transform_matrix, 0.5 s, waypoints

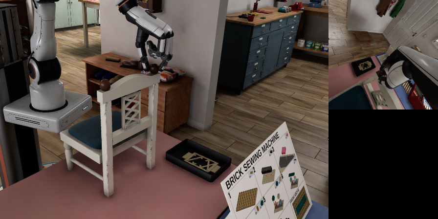R 636 -173 1144, 1 -1 -100, 97 22 1, 11, tips 15 43 177, 27 88 179, 9 63 105, -14 57 94, -30 56 84. Base. Camera 955 -1099 1460, -26 86 -44, 95 31 5
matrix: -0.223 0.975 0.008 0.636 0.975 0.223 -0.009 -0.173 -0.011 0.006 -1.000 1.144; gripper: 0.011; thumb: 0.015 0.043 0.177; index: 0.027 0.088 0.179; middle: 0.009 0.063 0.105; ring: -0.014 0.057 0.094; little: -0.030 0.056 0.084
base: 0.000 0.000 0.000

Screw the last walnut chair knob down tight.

matrix: -0.222 0.975 0.009 0.637 0.975 0.222 -0.009 -0.173 -0.011 0.006 -1.000 1.145; gripper: 0.019; thumb: 0.020 0.038 0.176; index: 0.025 0.094 0.178; little: -0.030 0.056 0.083
